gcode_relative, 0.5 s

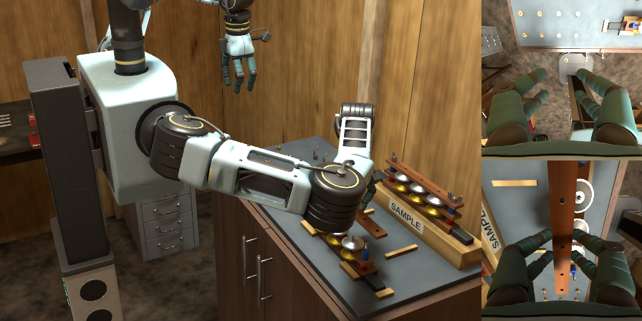R 480 -184 134, 1 0 -100, -100 0 -1, 22, tips 18 -18 131, 19 20 131, -19 20 131, -19 -19 131. L 361 174 333, 0 0 -100, 0 -100 0, 40, tips 18 28 131, 19 -28 131, -19 -28 131, -19 28 131. Base. Camera -159 -1049 831, 34 81 -48, 91 -40 -2

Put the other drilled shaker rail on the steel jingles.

T1 G91 G1 X0.5 Y0.1 Z-0.2 A0.0 B0.0 C0.0 S7.6
T2 G91 G1 X0.4 Y0.0 Z-0.1
